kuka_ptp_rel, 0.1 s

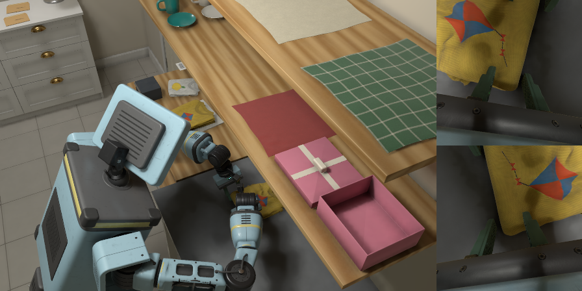R joints 108 31 -86 96 77 -67 -27, 567 -69 37, 20 32 -93, 98 0 22, 44. L joints 100 26 -74 93 70 -76 -28, 572 51 37, 20 -31 -93, -98 -1 -21, 45. Torso joints 368. Base. Camera 83 -955 1449, 27 65 -71, 91 -40 -2

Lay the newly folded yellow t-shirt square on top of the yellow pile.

R: PTP_REL {A1 -0.22, A2 -0.06, A3 -0.08, A4 -0.14, A5 -0.19, A6 0.18, A7 -0.06}
L: PTP_REL {A1 -0.21, A2 0.01, A3 -0.08, A4 -0.12, A5 -0.15, A6 0.22, A7 -0.12}
